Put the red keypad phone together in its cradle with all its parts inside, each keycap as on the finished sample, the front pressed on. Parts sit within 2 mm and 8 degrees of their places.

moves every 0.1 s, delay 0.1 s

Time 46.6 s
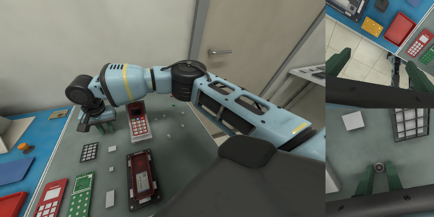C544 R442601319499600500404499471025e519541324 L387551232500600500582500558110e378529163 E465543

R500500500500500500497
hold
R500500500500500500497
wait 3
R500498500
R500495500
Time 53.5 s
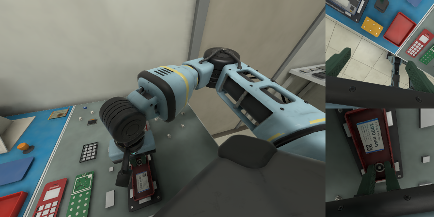C544 R481597287500600500404500471019e542535333 L388551232500600500582500558110e378529163 E465543

hold
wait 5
R500501500
hold
hold
hold
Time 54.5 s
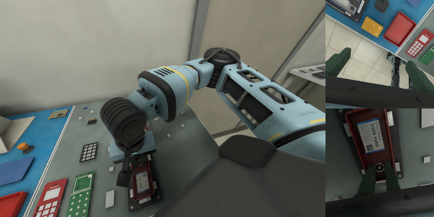C544 R481597287500600500404500471019e542536333 L388551232500600500582500558110e378529163 E465543

hold
hold
R500500500500500500504
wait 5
R500498500
R500496501
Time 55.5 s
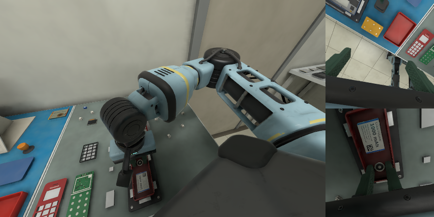C544 R481597287500600500404500471023e542536333 L388551232500600500582500558110e378529163 E465543

R500493501
R500491500500500500503
R496489498
R491488496500500500509
R483487492
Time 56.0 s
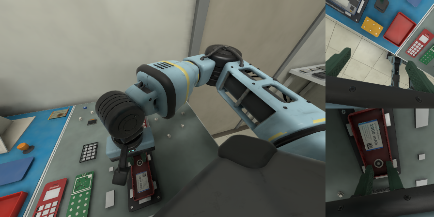C544 R480592286500600500404500471033e542534333 L388551232500600500582500558110e378529163 E465543

R474488487500500500509
R469492483
R466496481500500500508e463495484
R465499480e463496482
R465500481500500500509e465498481
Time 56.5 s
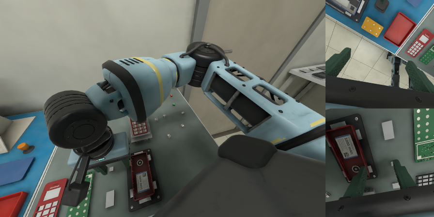C544 R465588278500600500404500471052e527531327 L388551232500600500582500558110e378529163 E465543

R465501481
R465501481500500501507
R468502481
R473501483
R480500488
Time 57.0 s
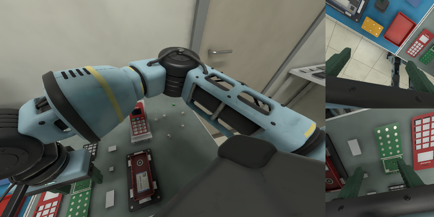C544 R447589268500600500404500471068e509531316 L388551232500600500582500558110e378529163 E465543

R487500493
R494500497
R499500498500500501505
R500500500
hold
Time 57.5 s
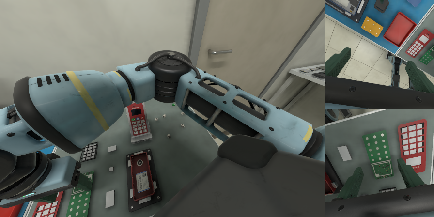C544 R442589265500600500404499471073e504532312 L388551232500600500582500557110e378529163 E465543

R500500500501500500497
hold
hold
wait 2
R500501501
R499503501
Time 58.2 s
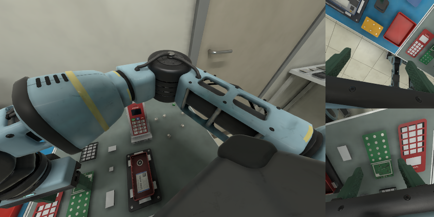C544 R442589265499600501404500471070e504532311 L388551232500600500582500558110e378529163 E465543

R499505500499500500497e500500500
R500506500
R500506501500500500497
R500506501
R500505501
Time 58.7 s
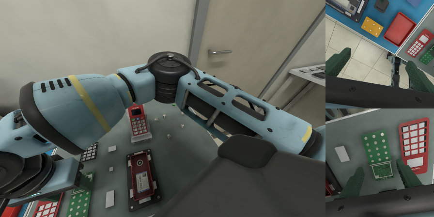C544 R442592265499600500404500471064e504533312 L387551232500600500582500558110e378529163 E465543

R500506501500500500497
R500506501
R500505500
R500505500
R500506500
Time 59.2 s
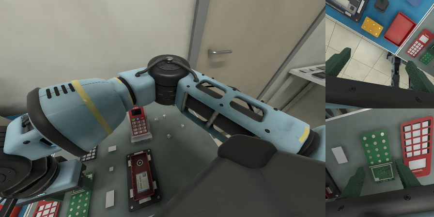C544 R442594266500600500404500471061e504534312 L388551232500600500582500558110e378529163 E465543

R500506500
R500506500500500500503
R499506500
R499506500499501500497
R499504500
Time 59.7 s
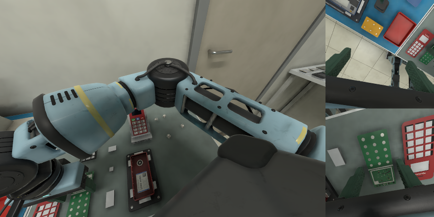C544 R442598266500600500404500471064e504536312 L388551232500600500582500558110e378529163 E465543

R499503501500500500500
R500502501
hold
R500500500
hold
R500500500500500500503
hold
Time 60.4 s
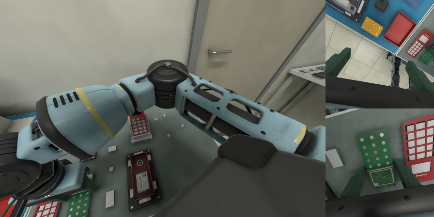C544 R442599266500600500404499471061e503537312 L388551232500600500582500558110e378529163 E465543

hold
R500500500500500500497
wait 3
R500501499
R500501499500500500497
R500501499
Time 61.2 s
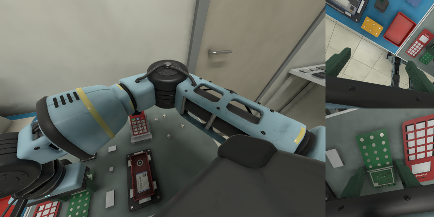C544 R442599266500600500404499471061e503537312 L388551232500600500582500558110e378529163 E465543

hold
R501501499
hold
hold
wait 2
R500500500500500500496
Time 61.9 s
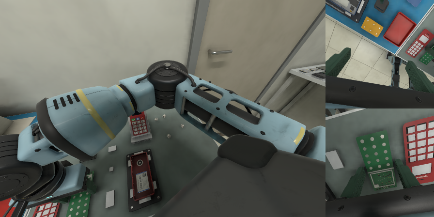C544 R442600265500600500404500471060e503538312 L388551232500600500582500558110e378529163 E465543

hold
R500500500500500500496
hold
R500500500500500500496
hold
R500500500500500500496
R500500500500500500505
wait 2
R500499500
R500497499
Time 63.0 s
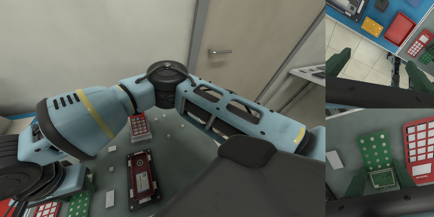C544 R442600265500600500404500471052e503538312 L388551232500600500582500558110e378529163 E465543

R500494499
R501491500
R504489502
R509489503
R516490504e511491509
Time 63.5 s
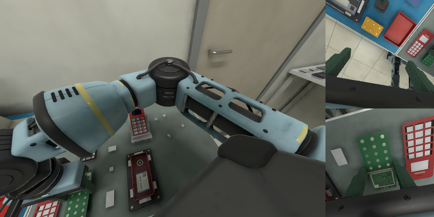C544 R443595266499600500404499471052e504536312 L388551232500600500582500558110e378529163 E465543

R522491505e515490512
R526493508 Le500499500
R529495510
R531498512
R533501512
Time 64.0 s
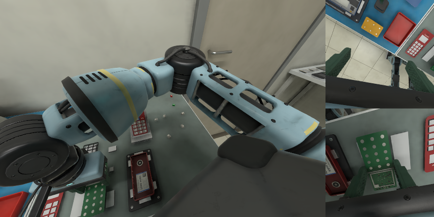C544 R456592270499600500404499471052e513531319 L387551233500600500582500558110e378529163 E465543

R532498511500500499500
R531497509
R531498509
R531500509
R527503508
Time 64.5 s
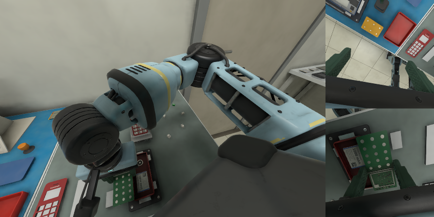C544 R473591275500600500404499471052e528531328 L387551232500600500582500558110e378529163 E465543

R522504507
R517504505
R511503503
R506502502
R503502501
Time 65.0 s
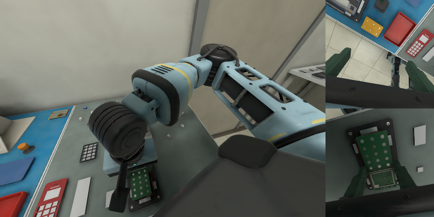C544 R483593278500600500404500471052e538533332 L387551232500600500582500558110e378529163 E465543

hold
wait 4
R500500501
R500501501
R500502502
R500502502
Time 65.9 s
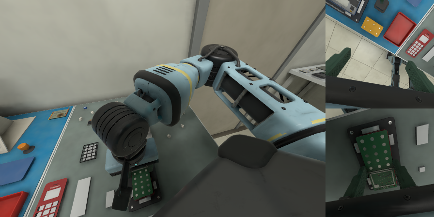C544 R483593279500600500404500471052e539533332 L387551232500600500582500558110e378529163 E465543

R500502502
hold
R500501501
R501501501
R501501500
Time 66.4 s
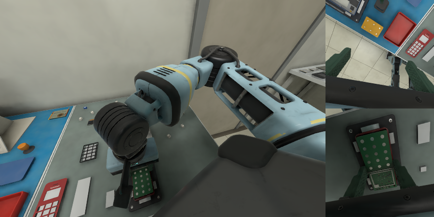C544 R483594279500600500404500471052e539534332 L387551232500600500582500558110e378529163 E465543

hold
hold
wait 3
R500500499
hold
R499501499
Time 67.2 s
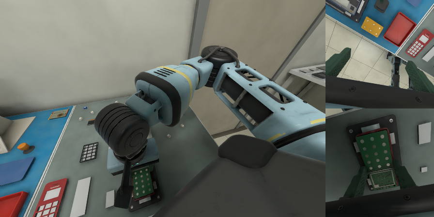C544 R484595279500600500404500471052e539534332 L387551232500600500582500558110e378529163 E465543

hold
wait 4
R500500500500499500500
hold
hold
hold
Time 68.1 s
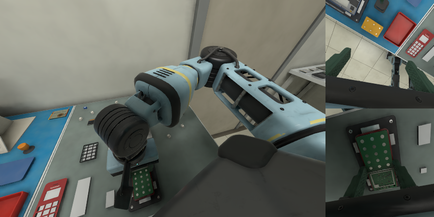C544 R483595279500600500404500470052e539534332 L387551232500600500582500558110e378529163 E465543

R500501500
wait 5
R500500500500501500500
R500500500500502500500
R500500500500502500500
hold
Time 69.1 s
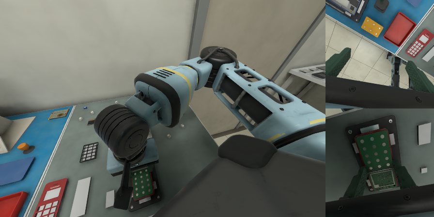C544 R483595279500600500404500472052e539534332 L387551232500600500582500558110e378529163 E465543

hold
R500500500500499500500
R500500500500498500500
hold
hold
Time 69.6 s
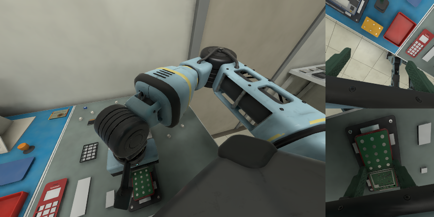C544 R483595279500600500404500471052e539535332 L387551232500600500582500558110e378529163 E465543

hold
R500499500
R500498500
hold
R500501500
Re500498500
hold
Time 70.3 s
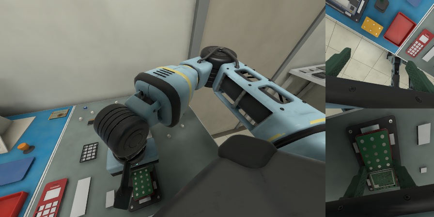C544 R483595279500600500404500471052e539534332 L387551232500600500582500558110e378529163 E465543

hold
hold
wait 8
R500500501
hold
hold
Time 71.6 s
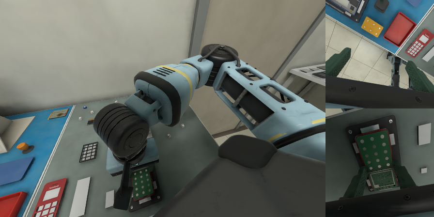C544 R483594279500600500404500471052e539533332 L388551232500600500582500558110e378529163 E465543

R501499500
hold
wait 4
R500500501
R500501501
hold
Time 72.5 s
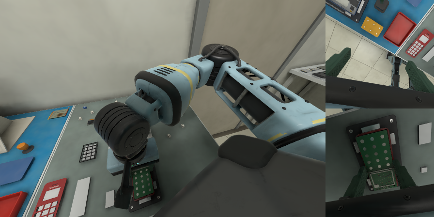C544 R484594279500600500404500471052e539533332 L388551232500600500582500558110e378529163 E465543

R500502499
hold
hold
R500500500
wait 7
R500501500
hold
hold
hold
hold
R500501499
hold
hold
hold
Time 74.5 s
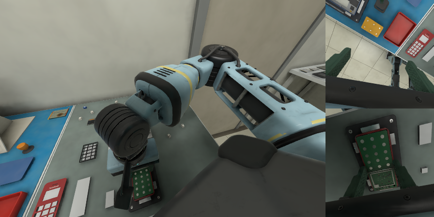C544 R484595279500600500404500471052e539533332 L388551232500600500582500558110e378529163 E465543

R500500500
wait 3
R499501500
hold
hold
R500501500
hold
hold
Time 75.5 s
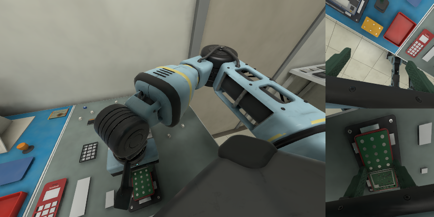C544 R483595279500600500404500471052e539534332 L388551232500600500582500558110e378529164 E465543

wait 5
R500501500500500500514
R500501500500500500506
hold
R500500500500500500496
hold
R499500500500500500497
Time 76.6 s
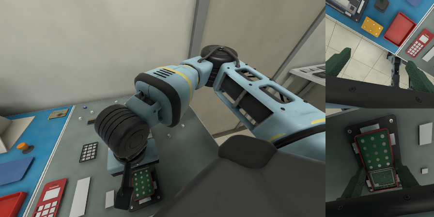C544 R484595279500600500404500471061e539534332 L388551232500600500582500558110e378529163 E465543

hold
R500500500
hold
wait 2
R500499500
R499498500
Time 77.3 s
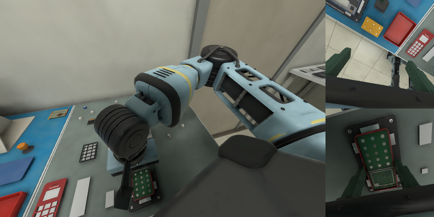C544 R483595279500600500404500471058e539534332 L388551232500600500582500558110e378529163 E465543

R500496500
R500493500
R500491500
R499489501
R497489501
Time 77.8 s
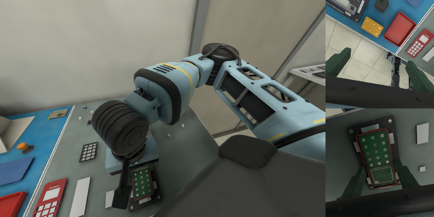C544 R483592279500600500404500471058e539532332 L388551232500600500582500558110e378529163 E465543

R496490501
R497492501
R498495501
hold
hold
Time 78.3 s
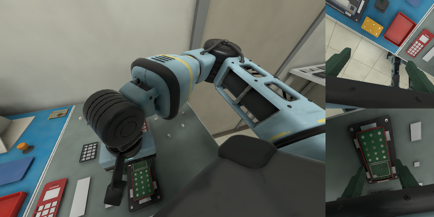C544 R482587280500600500404500471058e539530332 L388551232500600500582500558110e378529164 E465543

R500500500
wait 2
R496500500500500500504
R491500501500500500503
R483500502
R475500503500500501503
